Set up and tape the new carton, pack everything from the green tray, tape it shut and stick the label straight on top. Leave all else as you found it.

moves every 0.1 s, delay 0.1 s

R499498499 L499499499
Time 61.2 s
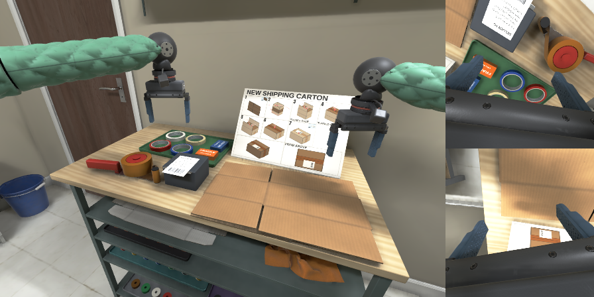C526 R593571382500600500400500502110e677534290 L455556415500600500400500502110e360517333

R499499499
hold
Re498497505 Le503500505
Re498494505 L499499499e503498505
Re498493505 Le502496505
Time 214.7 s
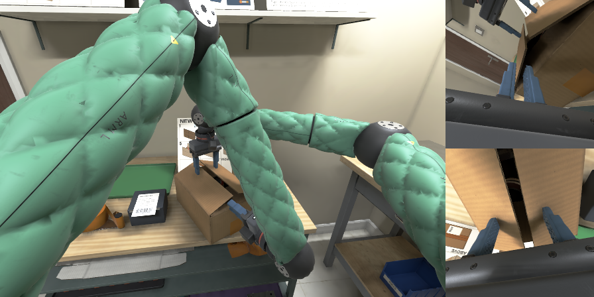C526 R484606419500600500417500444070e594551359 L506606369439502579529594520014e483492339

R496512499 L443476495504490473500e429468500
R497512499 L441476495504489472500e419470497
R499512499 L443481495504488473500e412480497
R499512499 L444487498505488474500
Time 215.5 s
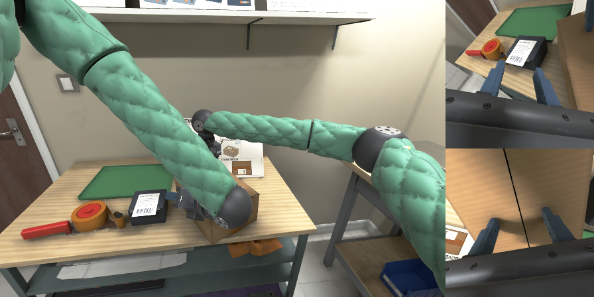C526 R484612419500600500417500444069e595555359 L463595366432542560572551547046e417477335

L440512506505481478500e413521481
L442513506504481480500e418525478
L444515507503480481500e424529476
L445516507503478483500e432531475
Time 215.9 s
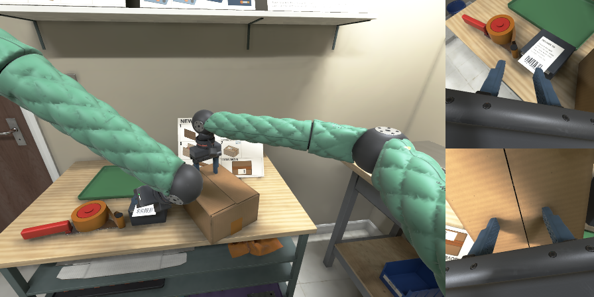C526 R484612419500600500417500444069e596555359 L438600369434561545569524569046e380484326

L445517507503477483500e436534472
L446517506503477484500e440535470
L444518507503476484500e444536468
L447517507502476485500e453535470
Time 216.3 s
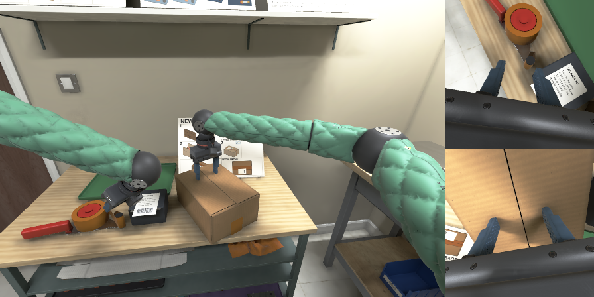C526 R484612419500600500417500444069e596555359 L415608372440576526546505589046e351497313

L447518507501475487500e461533474
L448518506500475490500e464540477
L450518506500476492500e461559478
L448519507500475491500e461572476
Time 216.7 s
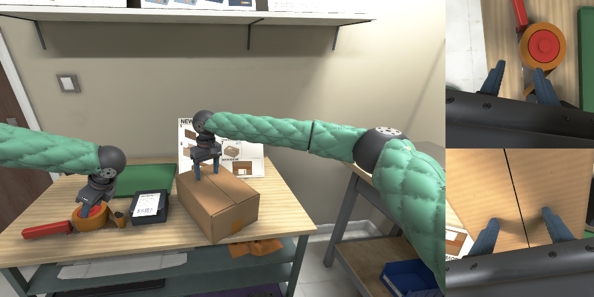C526 R485612419500600500417500444069e597555359 L392616376450586508512498599046e333512299

L445520507500474491500e469564477
L448518506500475492500e481539481
L467510504500483495500
L488502501500493498500
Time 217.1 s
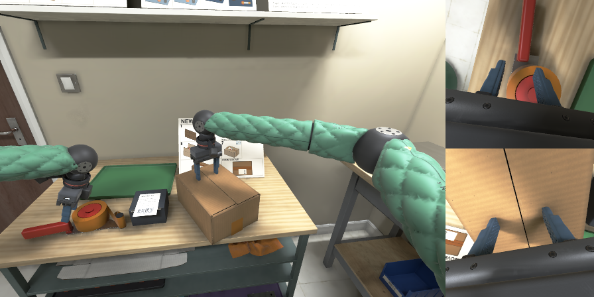C526 R485612419500600500417500444069e597555359 L371625379462592490475500597046e319536287

hold
hold
hold
hold
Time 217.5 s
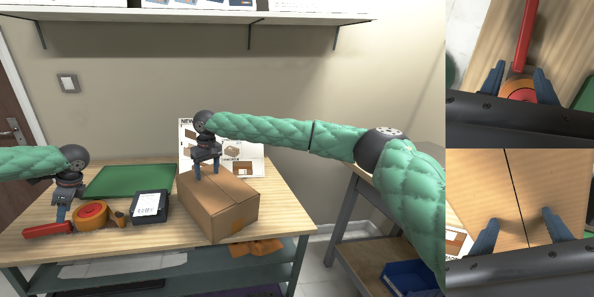C526 R485612419500600500417500444069e597555359 L367626379464593488469500595046e318538286

L501499500
L503499500
hold
hold
hold
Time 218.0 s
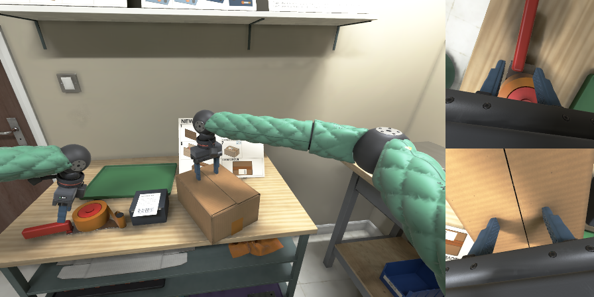C526 R485612419500600500417500444069e597555359 L368626380464593488469500595046e318537287

L496510497e499513503
L491521496e495526499
L488527495500500499500e495528498
L490523496e497519499
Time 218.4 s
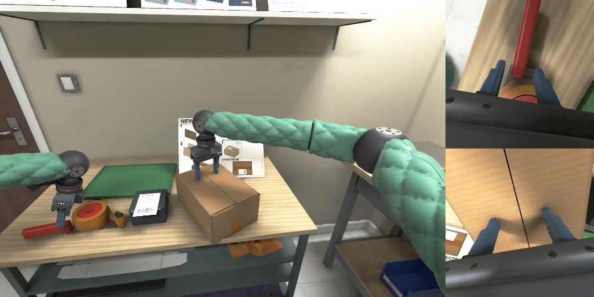C526 R485612419500600500417500444069e597555359 L365632379464593488469501595046e317543285

L492521496e499516502
L494519497e499516502
L496512497
hold
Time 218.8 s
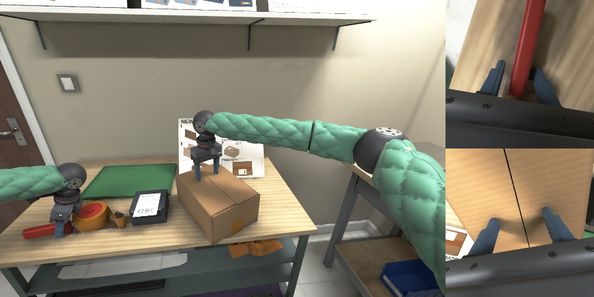C526 R485613419500600500417500444069e597555359 L361642378465593488469501595046e315551283

hold
L501498499501500500460
L500498499500500500460
L500498499500500500460
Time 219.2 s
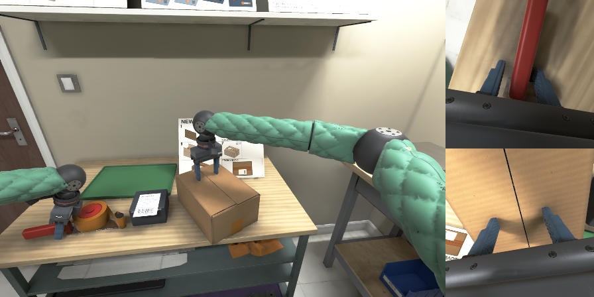C526 R485613419500600500417500444069e597555359 L361642377465593489469500595037e315552283

L501498500500500501473
hold
hold
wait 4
L502482499
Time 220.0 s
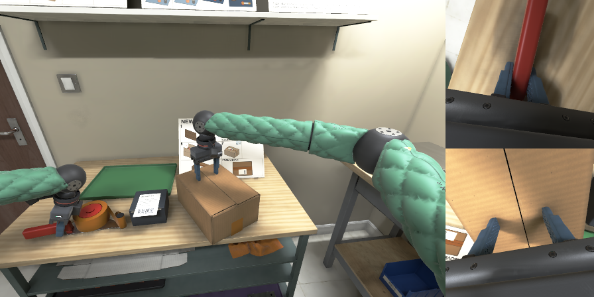C526 R485613419500600500417500444069e597555359 L361642378465593488469500595022e315552283

L505466497501501501500
L515456494508509505500
L524455489515517511500
L531454486519523515500
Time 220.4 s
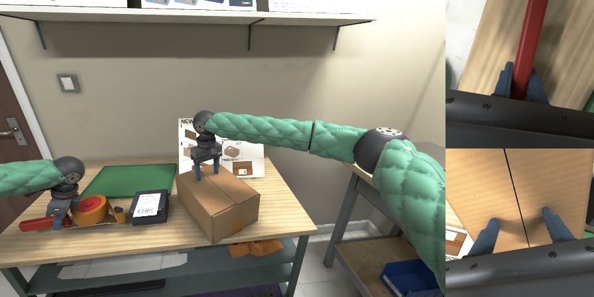C526 R485613419500600500417500444069e597555359 L364632376461592493474496596022e314550280

L535455485520524516500e496495488
L538457487520524516500e498494493
L541459491518522514500e501494502
L546464494512515509500e507488519
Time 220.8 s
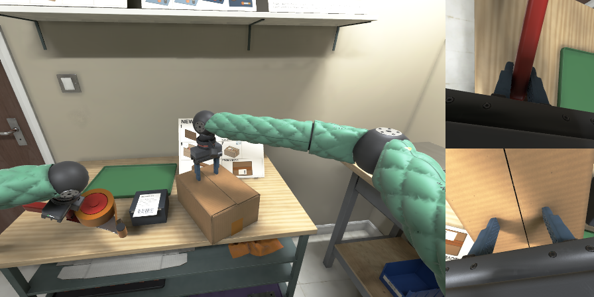C526 R485613419500600500417500444069e597555359 L377614371446577534512466593022e311548273

L551468497506507504500e515480538
L556472501503503501500e525474552
L559474504502503501500e531472557
L560475505502503500500e536472557
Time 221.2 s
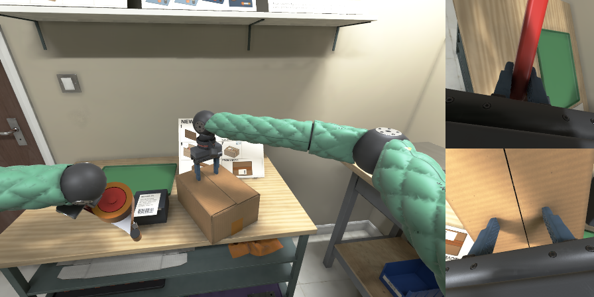C526 R485613419500600500417500444069e597555359 L398601370445566552529457586022e317541286

L560476505502502500500e539473556
L559477505502502500500e543475554
L560478506503504501500e545478551
L561480508507510503500e545480546
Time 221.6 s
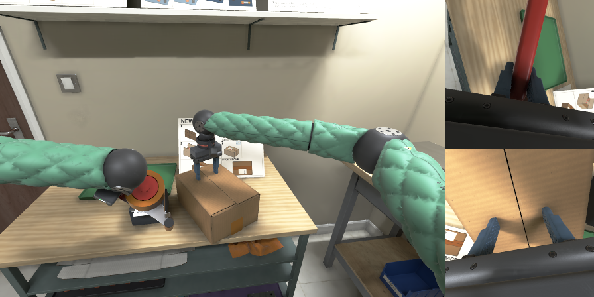C526 R485612419500600500417500444069e597555359 L422591372446563555533456583022e334528310

L562482511512516506500e545482542
L563484512514520507500e546484538
L565485512515522508500e548485535
L565485512515522508500e548485531
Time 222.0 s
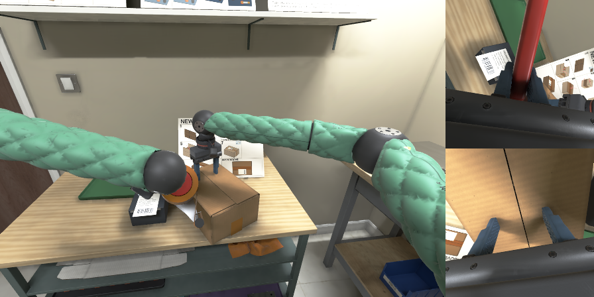C526 R485613419500600500417500444069e596555359 L447584377454550573552448568022e353519327

L565486512515522508500e548487528
L562487509515521508500e545489525
L559488506516522508500e542488520
L553489501517524508500e533489513
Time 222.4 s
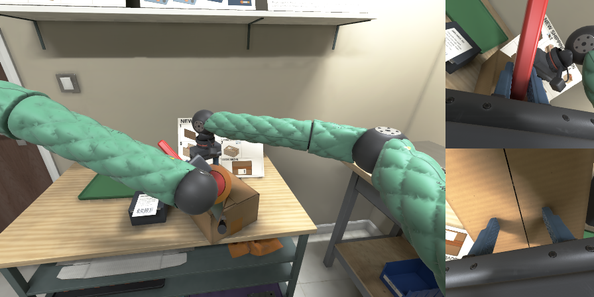C526 R484612419500600500417500444069e596555359 L474579381475527593575445536022e374512340

L548491497519526508500e525490508
L544493493520527507500e519493506
L542495491520528507500e507507507
L540495488520529508500e488528507
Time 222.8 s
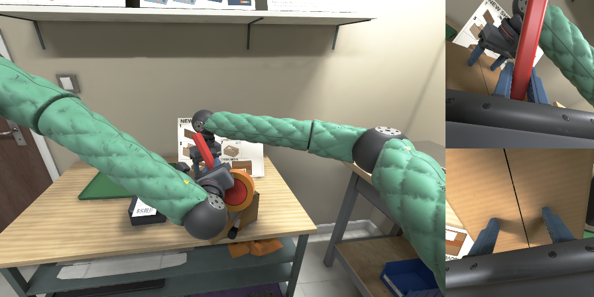C526 R484612419500600500417500444069e595555359 L495575381508500600586450493022e387506344

L536496487521528507500e473546507
L533497485521528507500e467553503
L534498484521528507500e465553500
R500504499 L534498483521528508500e473544498
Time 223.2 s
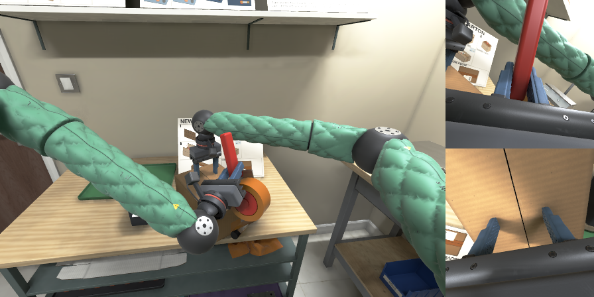C526 R484612419500600500417500444069e596555359 L512574376548475584578468447022e381521347

L531499483520526508500e478538497
L519500488513517505500e486524498
L507501495506507502500e492514499
hold
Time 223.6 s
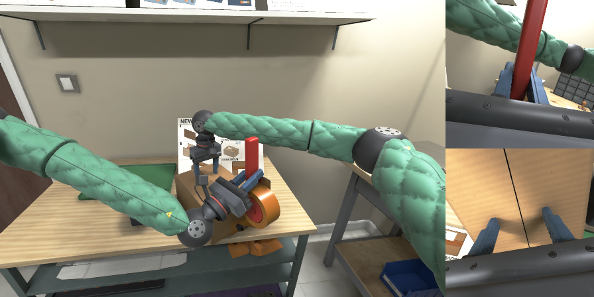C526 R484613419500600500417500444069e596555359 L524575369574463555557491418022e373536346

hold
L500498499500500500500
L500498499
L498498502
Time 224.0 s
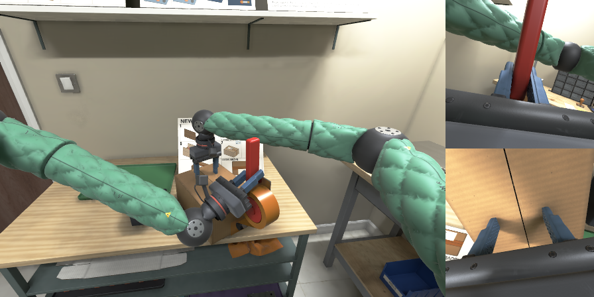C526 R484612419500600500417500444069e596555359 L524575369575462554556493417022e372536346

L496498506
L494498509500499500500
L494498509
L494498508
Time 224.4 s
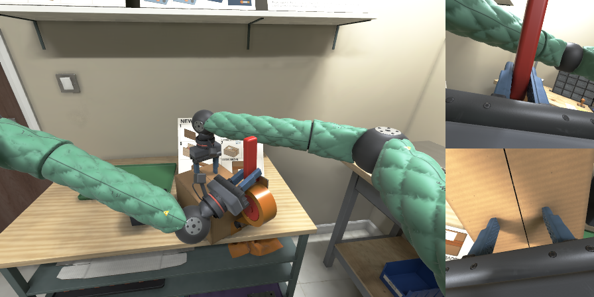C526 R484612419500600500417500444069e596555359 L522575371575462554556493417022e370536345

L495498507e496499498
L497498505
L498498504
L499498502501500501500
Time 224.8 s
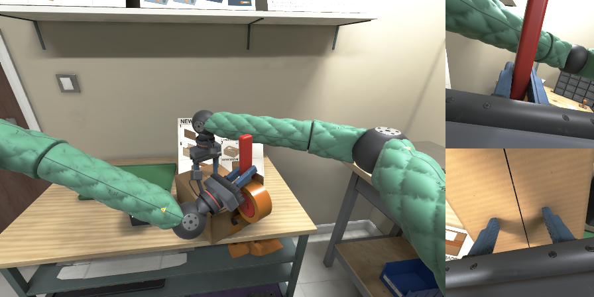C526 R484613419500600500417500444069e596555359 L520575375575463555556492418022e368536344

hold
hold
hold
L501495500
L501491499
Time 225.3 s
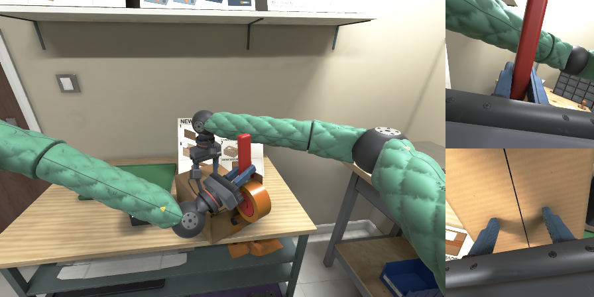C526 R484613419500600500417500444069e596555359 L519575375575463555556490418022e367536343

L501487499
L501485499
L501484499e501491498
L501484499e501490498
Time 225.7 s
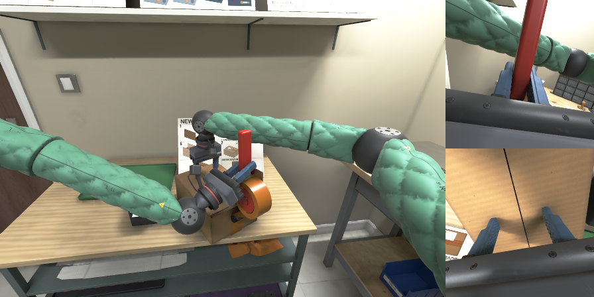C526 R484613419500600500417500444069e596555359 L520571375575463555556491417022e367534342

L501485500e500492498
L500484501e499493497
L498485502501499500500e499494497
L497486505501499500500
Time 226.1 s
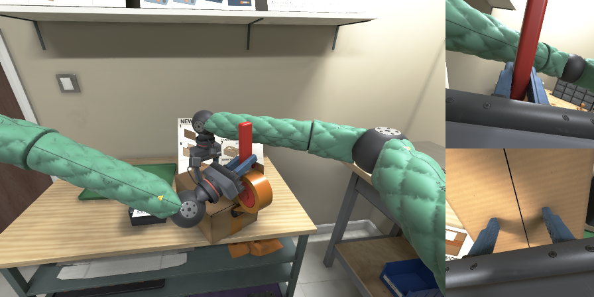C526 R484613419500600500417500444069e596555359 L520566375575463555556491417022e366530341

L496488507500500500500
L495490508
L494493509501499500500
L493496510500499500500
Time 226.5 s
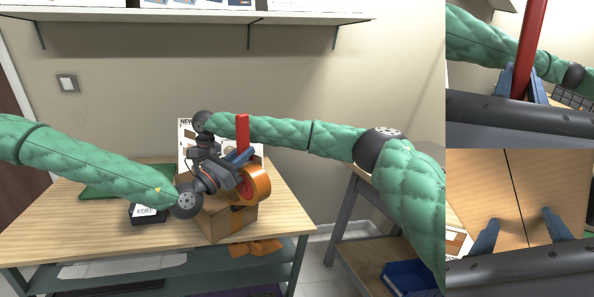C526 R484612419500600500417500444069e596555359 L518561378574463556555487418022e364528339

L493497511
L493498511502499501500
L495498508e499500499
hold
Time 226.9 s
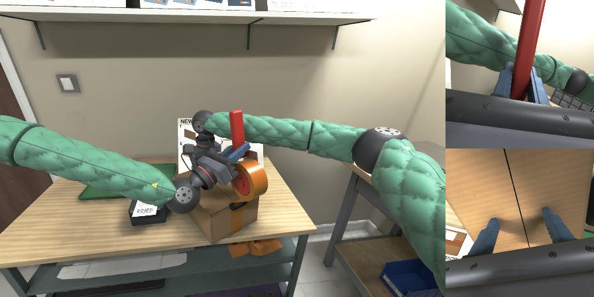C526 R484613419500600500417500444069e596555359 L515560382573464558555481419022e361529337

hold
hold
L499500502
L498500504
L496500507
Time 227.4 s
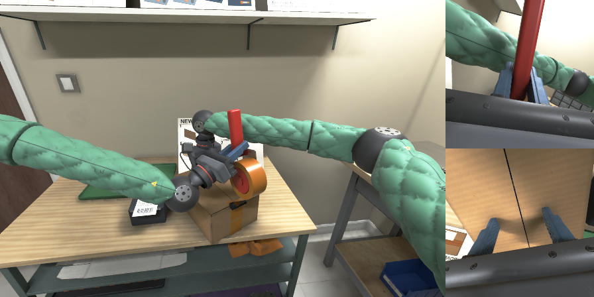C526 R484612419500600500417500444069e596555359 L514560383573464558555480419022e360528337

R501503499500501500460 L495500509
R503496499498501502460 L495500509506500503500
R508489500496500505460 L496500507
R519487502492500513460e524514493
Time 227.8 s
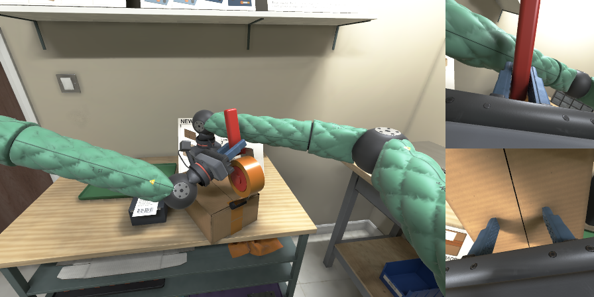C526 R484612419499600499417499444062e596555359 L513560386573464558555481419024e359529336

R529490503487500520460e533526490
R535492503484500524500e536535487
R534493503484500523500
R524500502489500517500
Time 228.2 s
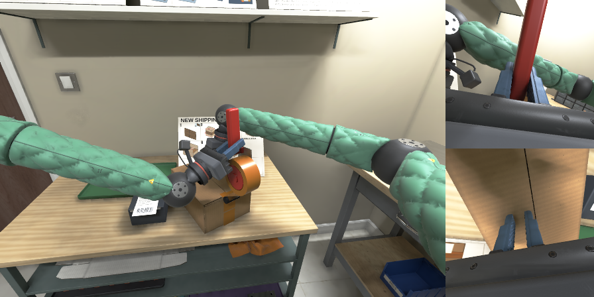C526 R495608420475595483422470446006e610563353 L512560386574463556556486418022e359528334

R512509501493500510500 L499499500
R504511500 L497498502
R501510500499500501500 L495498506e500502501
L491497512499500499500e497503499
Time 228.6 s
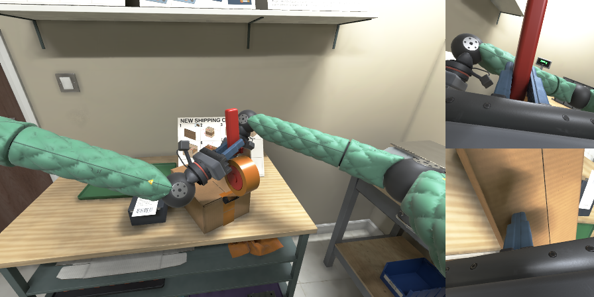C526 R501611421459587472428450451000e616572350 L511560387574463557556486418022e358529334

L488498517497500498500e495506498
L486500521498499499500e494507497
R501504499 L485500524500499501500e493506496
L480501530499499499500e493507496
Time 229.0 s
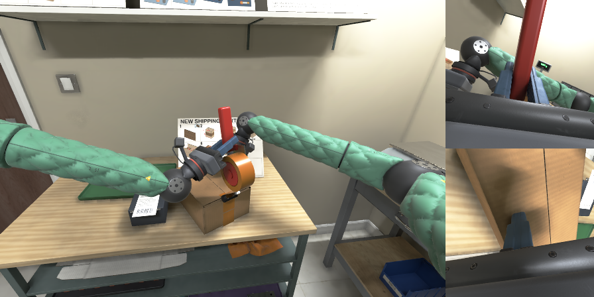C526 R501612422458586472429450451000e616573351 L507560393572463558554478419022e355530333

L476500535497499497500
L474501539496499496500
L474504539496499497500e494514498
L474506537493499495500e494512498
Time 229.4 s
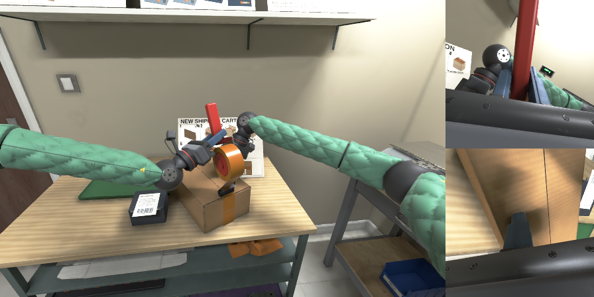C526 R501612422458586472429450451000e617573351 L498560407570464562553468421024e350533330

L475507535492499495500e497513500
L476507535492500495500e498513501
L476507535492500495500e499513502
L476508534492500494500e500513503
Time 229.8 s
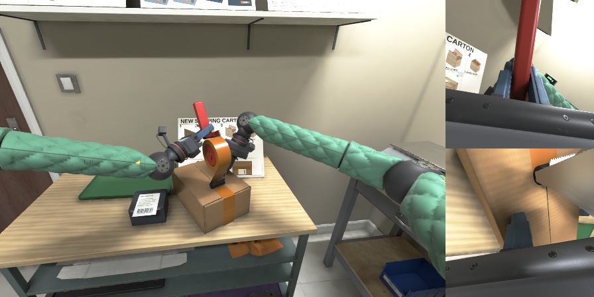C526 R501612422458586472429450451000e617573351 L488562423567467566550454427023e347537328

L476509535492500494500e501513504
L476509535492500494500e501513504
L477509534492499495500e504513506
L476510534492499495500e504513506
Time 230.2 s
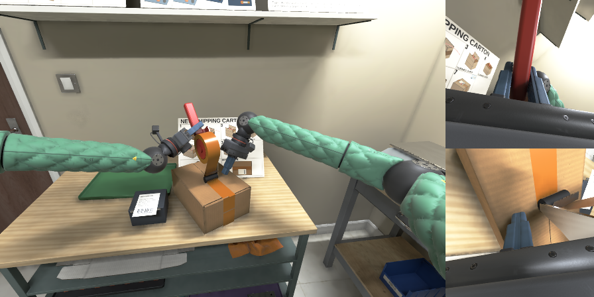C526 R501612422458586472429450451000e617573351 L478566437564470570544440434023e346541327

L477510533492500495500e505513507
L477511532492500495500e506513508
L479512531492500495500e507514509
L479512532492499494500e510512511
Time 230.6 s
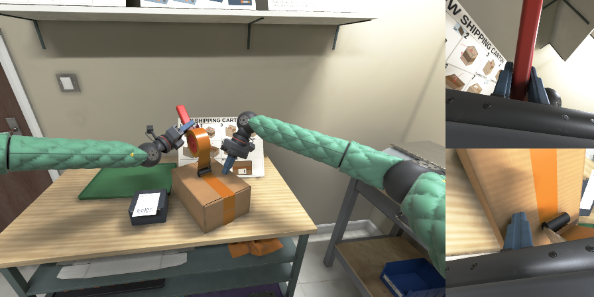C526 R501611421458586472429450451000e617573350 L468571452562475574538427443023e346544328

L480512529493499495500
L488506517497500498500
L496501505500500500500
hold
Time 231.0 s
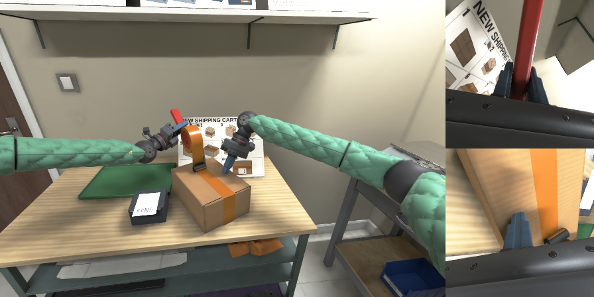C526 R501611421458586472429450451000e617573350 L460575464560479577532418453023e347547329

hold
R501505498
R501506498 L502498498
R503506495 L504498495
R506506491 L507498491
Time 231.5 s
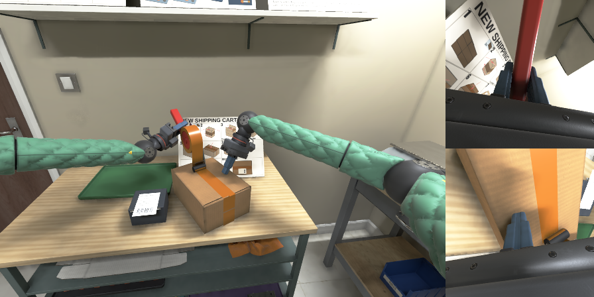C526 R502611421458586472429450451000e617573350 L460576464560479578532418453023e347547329

R508506487 L508498489
R509506487 L509497488
R508506487 L508498488
R508506487 L507498489
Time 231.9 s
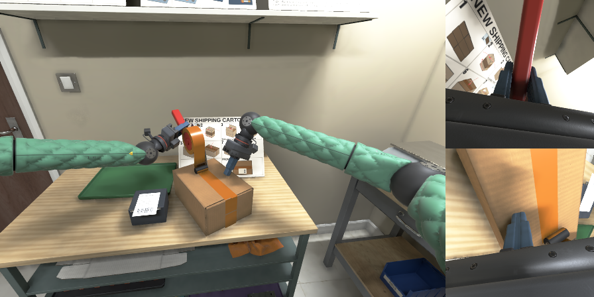C526 R504611418458586473429450451000e621574348 L462575460559479578532418453023e347547329

R508506486 L508498489e505501505
R509506487 L508498489e505500505
R509506487 L508498489
R508506488 L507499490
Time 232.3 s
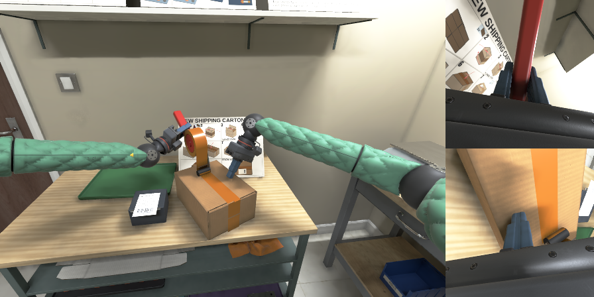C526 R506612414458586473429450451000e625574346 L465576456559479578532418453023e347546328

R506506491 L505499493
hold
hold
L499500507501502501500
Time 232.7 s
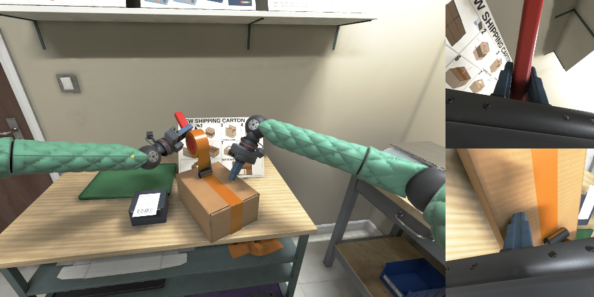C526 R508612412458586473429450451000e628575345 L466576454559479578532418453023e346547328

L496500514502503501500
L493500517e510507510
L492499516e510506510
L491499516503500502500e509507509
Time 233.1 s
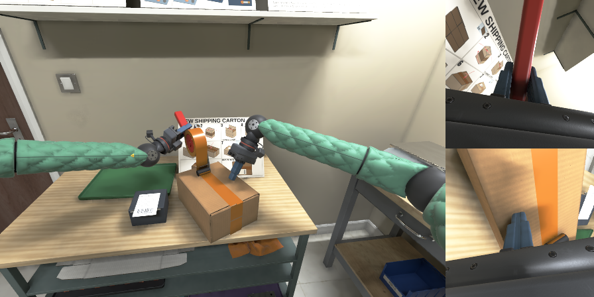C526 R508612412458586473429450451000e628575345 L464576459561479576530417453023e347548329

L491499515e509508509
L495499509e508507508
L499499502e507506507
Le507505507
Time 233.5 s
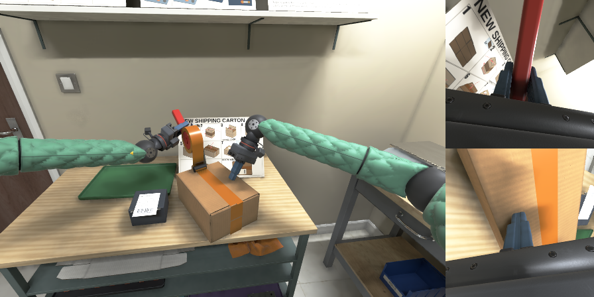C526 R508612412458586473429450451000e628575345 L461576465561479576530417453023e348549330

hold
hold
L499498502
L497496505
L496494507
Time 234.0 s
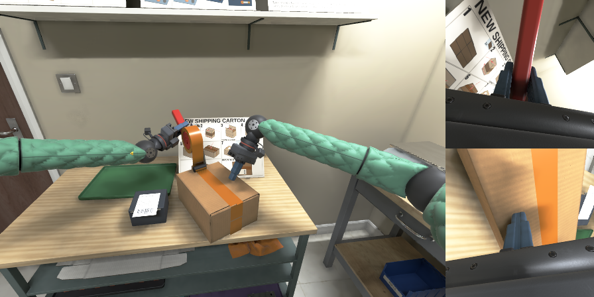C526 R508612412458586473429450451000e628575345 L460577465561479576530417453023e348549331

L498494506
L497496506
L496500507
L496505506
